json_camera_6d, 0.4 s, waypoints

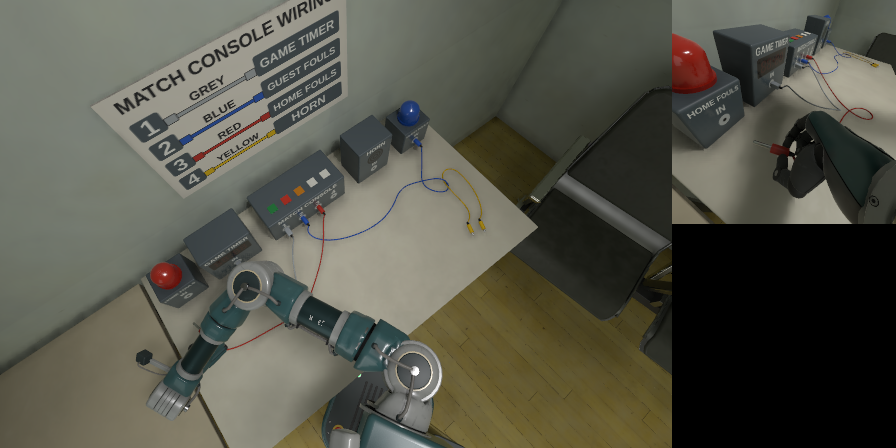R -357 306 958, -29 7 95, 66 -70 26, 3, tips 18 34 106, 18 58 107, 6 45 63, -10 43 56, -22 42 51. Base. Camera 1042, -4 -38 -92
{"arm": {"position": [-0.357, 0.306, 0.958], "rotation": [-0.688, -0.708, -0.161, 0.664, -0.703, 0.255], "gripper": 0.003, "thumb": [0.018, 0.034, 0.106], "index": [0.018, 0.058, 0.107], "middle": [0.006, 0.045, 0.063], "ring": [-0.010, 0.043, 0.056], "little": [-0.022, 0.042, 0.051]}, "base": [0.000, 0.000, 0.000]}

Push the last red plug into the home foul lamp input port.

{"arm": {"position": [-0.381, 0.284, 0.991], "rotation": [-0.533, -0.842, -0.081, 0.825, -0.538, 0.173], "gripper": 0.000, "thumb": [0.019, 0.041, 0.103], "index": [0.020, 0.051, 0.103], "middle": [0.006, 0.044, 0.063], "ring": [-0.010, 0.043, 0.056], "little": [-0.021, 0.041, 0.052]}, "base": [0.000, 0.000, -0.001]}
